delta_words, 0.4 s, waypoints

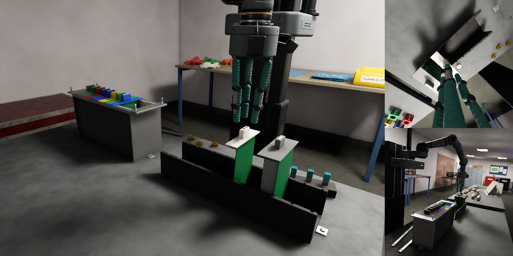R 130 181 560, 0 100 1, -79 -1 61, 31. Base. Camera 408, 1 36 93, 100 -2 0

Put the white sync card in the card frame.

R left 1 down 36 open 1 B500500500
